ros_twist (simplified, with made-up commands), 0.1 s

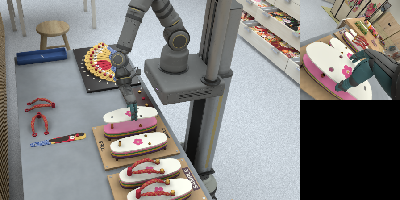R 334 240 102, -3 1 -100, -2 100 2, 76, tips 12 -5 104, 18 85 105, 3 83 105. Base. Camera 645 1297 984, -28 -75 -60, -95 31 5

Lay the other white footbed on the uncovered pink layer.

twist: {linear: {x: 0.002, y: -0.004, z: -0.042}, angular: {x: 0.04, y: 0.17, z: 0.00}}
gripper: {position: 0.073}
thumb: {thumb_x: 0.000, thumb_y: 0.000, thumb_z: 0.000}
index: {index_x: 0.000, index_y: 0.000, index_z: 0.000}
middle: {middle_x: 0.000, middle_y: 0.000, middle_z: 0.000}
cmd_vel: {linear: {x: 0.000, y: 0.000}, angular: {z: 0.00}}
